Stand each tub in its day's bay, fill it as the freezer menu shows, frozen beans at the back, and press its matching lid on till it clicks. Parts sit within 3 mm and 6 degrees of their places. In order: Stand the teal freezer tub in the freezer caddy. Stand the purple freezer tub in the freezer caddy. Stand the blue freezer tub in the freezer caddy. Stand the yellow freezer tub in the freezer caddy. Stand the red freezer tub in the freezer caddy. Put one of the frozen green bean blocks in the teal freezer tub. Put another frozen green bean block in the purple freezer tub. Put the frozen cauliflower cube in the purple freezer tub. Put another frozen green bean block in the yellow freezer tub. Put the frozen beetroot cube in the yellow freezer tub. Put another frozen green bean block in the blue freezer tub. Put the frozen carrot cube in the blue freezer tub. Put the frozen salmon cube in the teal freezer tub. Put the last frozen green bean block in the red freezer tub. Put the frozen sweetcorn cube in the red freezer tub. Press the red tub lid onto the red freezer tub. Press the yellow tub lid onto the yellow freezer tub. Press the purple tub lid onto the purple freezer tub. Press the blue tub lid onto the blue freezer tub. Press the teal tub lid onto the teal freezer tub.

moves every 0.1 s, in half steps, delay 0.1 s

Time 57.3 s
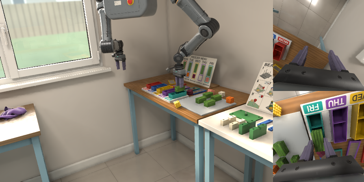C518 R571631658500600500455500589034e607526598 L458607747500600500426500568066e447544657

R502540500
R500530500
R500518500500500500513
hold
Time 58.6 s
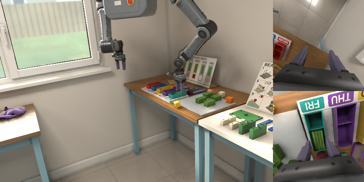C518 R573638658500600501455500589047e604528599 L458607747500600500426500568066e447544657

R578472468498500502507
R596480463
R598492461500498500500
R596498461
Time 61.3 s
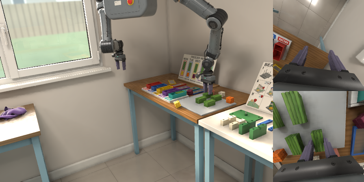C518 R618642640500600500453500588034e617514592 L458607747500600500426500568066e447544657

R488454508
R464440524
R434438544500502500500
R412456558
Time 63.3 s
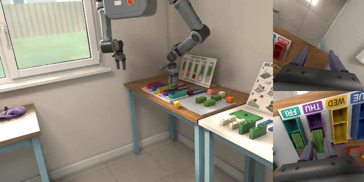C518 R562632677500600500455500589034e598534614 L458607747500600500426500568066e447543657

R500538500e496502514
R498528500
R500516500500500500513
R500508500
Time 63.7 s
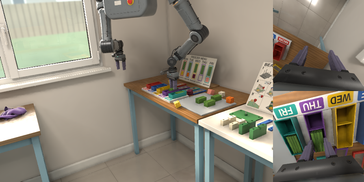C518 R562639677500600500455500589034e597534617 L458607747500600500426500568066e447543657

hold
hold
hold
hold
R516486494
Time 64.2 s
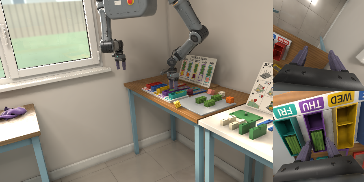C518 R562640677500600500455500589047e597534617 L458607747500600500426500568066e447543657

R536472486
R572474474
R600484463500498500507
R614492457500496500500e556454460
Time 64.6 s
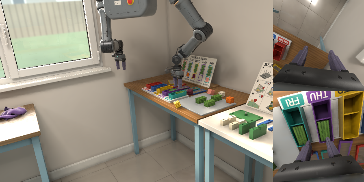C518 R573635673500600500454500589047e602531612 L458607747500600500426500568066e447543657

R614496457500496500500e550454466
R614500459e542458468
R614502457500498500500e536460472
R614500457500496500500
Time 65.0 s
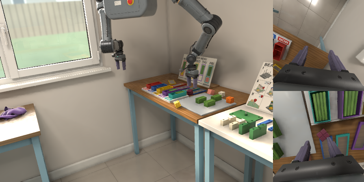C518 R602635662500600500452500588054e615519603 L458607747500600500426500568066e447544657

R614498459
R614500459500498500500
R610502459500498500500
R604504461500498500500
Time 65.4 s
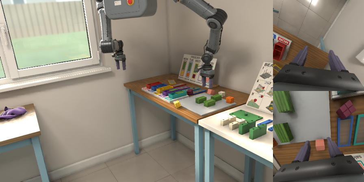C518 R624635654500600500450500587054e619514600 L458607747500600500426500568066e447544657

R594506464500498500500
R572512474500498500500
R548516482
R522512492
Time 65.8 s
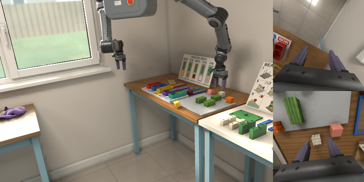C518 R643637647499600500449500586054e620512601 L458607747500600500426500568066e447544657

hold
R500500500
hold
R500502500500498500500
R500512500500496500500
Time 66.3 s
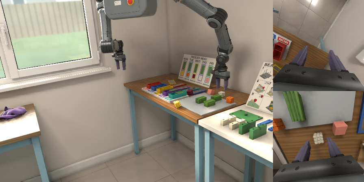C518 R645638646500600500449500586054e620513602 L458607747500600500426500568066e447544657

R500522502500494498500
R500526500
R500524500500500500476
R500516500
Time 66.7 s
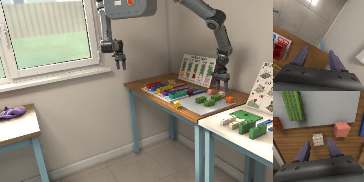C518 R645642646500600500446500584054e619515605 L458607747500600500426500568066e447544657

R500508500
R500504500
hold
hold
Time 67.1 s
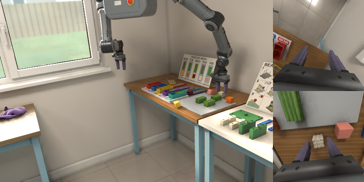C518 R645644646500600500446500584045e617517607 L458607747500600500426500568066e447544657

hold
hold
R500500500500500500495
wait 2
R498478500e514480486
R492456502
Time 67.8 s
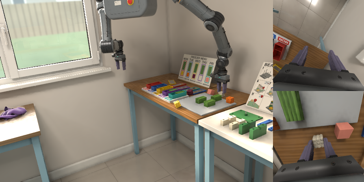C518 R645644646500600500446500584034e617517607 L458607747500600500426500568066e447544657

R470434506
R440426514
R414444520500502500500
R398468527
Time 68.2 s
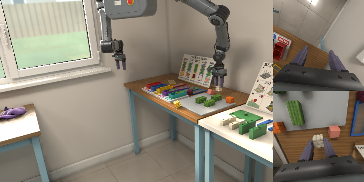C518 R638631648500600500446500584034e622508597 L458607747500600500426500568066e447543657

R386488529500504502500
R386496527e488520506
R388500527500502500500e484526514
R388500527500502500500e478534516
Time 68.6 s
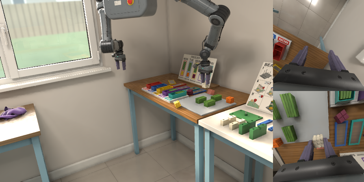C518 R614627654500600500449500586034e621510595 L458607747500600500426500568066e447543657

R386502527500504502500e474540520
R386502527
R388500527500502500500
R388500527500504500500
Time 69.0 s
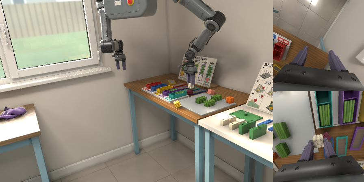C518 R589627660500600500450500587034e615518599 L458607747500600500426500568066e447544657

R390500527
R394500527500502500500e454544538
R398504523500502500500e452540538
R410506522500502500500e450538534
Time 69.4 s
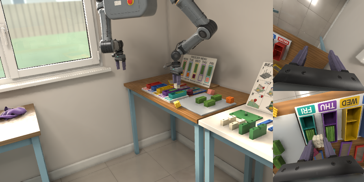C518 R564627666500600500452500588034e605529606 L458607747500600500426500568066e447544657

R430512516500502500500e460528526
R454514512
R480510506
hold
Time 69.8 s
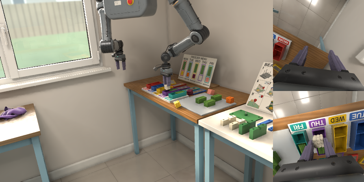C518 R548629670500600500454500589034e596535612 L458606747500600500426500568066e447543657

hold
hold
hold
hold
R500514500
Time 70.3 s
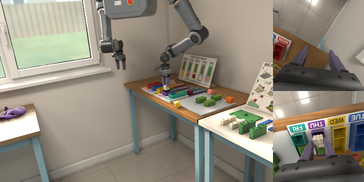C518 R548630670500600500454500589034e596535612 L458607747500600500426500568066e447544657

R500530500
R498538500
R498540500
R500530500
